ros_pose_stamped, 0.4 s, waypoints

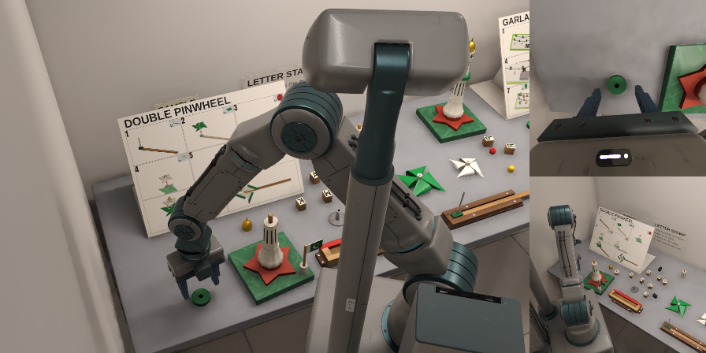R 103 473 48, 0 0 -100, 68 -73 1, 62. Camera -605 160 1116, 70 16 -70, 22 -98 -1
pose: {position: {x: 0.1033, y: 0.4734, z: 0.0479}, orientation: {x: 0.930, y: 0.368, z: 0.001, w: 0.003}}
gripper: {position: 0.0621}

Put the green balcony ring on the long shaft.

pose: {position: {x: 0.1022, y: 0.4743, z: 0.0155}, orientation: {x: 0.930, y: 0.368, z: 0.001, w: 0.002}}
